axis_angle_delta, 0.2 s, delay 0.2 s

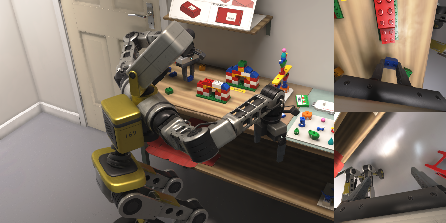R 291 -447 159, 0 0 -100, 0 -100 0, 110. L 372 262 85, -1 0 -100, -98 -21 1, 31. Base. Camera -455 -1324 1074, 34 76 -55, 89 -45 -8

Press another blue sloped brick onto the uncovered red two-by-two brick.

right position: 0.0 0.0 0.0
left position: 3.0 -5.3 1.8; rotation: 0.00 -0.02 1.00 17.1; gripper: 2.1
base: 0.0 0.0 0.0
